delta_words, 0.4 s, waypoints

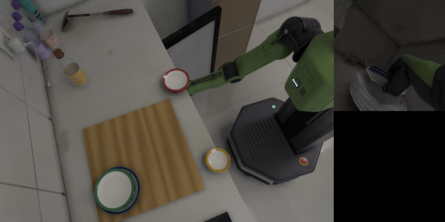R -247 1155 581, -71 69 -10, -69 -72 -9, 14, tips 16 24 124, 24 52 124, 7 52 124, -11 43 56. Base. Camera 1254, -10 90 42, 99 11 0

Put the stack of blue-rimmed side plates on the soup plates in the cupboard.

R left 4 down 18 near 1 tipright 1 close 12t500499499i500501500m500501500r500500500 B500500500
